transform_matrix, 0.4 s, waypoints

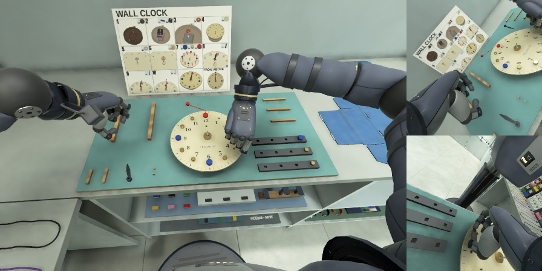R 409 -163 62, 0 -1 -100, -95 31 0, 2, tips 17 34 106, 18 57 108, 7 45 64, -10 42 56, -22 42 51. L 455 168 139, 0 0 -100, -88 48 0, 11, tips 17 -29 107, 18 -65 108, 7 -44 74, -10 -41 66, -21 -39 60. Camera 123 -9 517, 59 -8 -80, -13 -99 0
right matrix: -0.306 -0.952 -0.003 0.409 -0.952 0.306 -0.007 -0.163 0.007 0.001 -1.000 0.062; gripper: 0.002; thumb: 0.017 0.034 0.106; index: 0.018 0.057 0.108; middle: 0.007 0.045 0.064; ring: -0.010 0.042 0.056; little: -0.022 0.042 0.051
left matrix: -0.480 -0.877 -0.002 0.455 -0.877 0.480 -0.001 0.168 0.001 0.001 -1.000 0.139; gripper: 0.011; thumb: 0.017 -0.029 0.107; index: 0.018 -0.065 0.108; middle: 0.007 -0.044 0.074; ring: -0.010 -0.041 0.066; little: -0.021 -0.039 0.060

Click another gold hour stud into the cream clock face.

right matrix: -0.307 -0.952 -0.003 0.405 -0.952 0.307 -0.001 -0.138 0.002 0.003 -1.000 0.058; gripper: 0.000; thumb: 0.019 0.044 0.101; index: 0.020 0.046 0.102; middle: 0.007 0.044 0.064
left matrix: -0.480 -0.877 -0.002 0.455 -0.877 0.480 -0.001 0.167 0.001 0.001 -1.000 0.139; thumb: 0.018 -0.029 0.107; ring: -0.010 -0.040 0.066
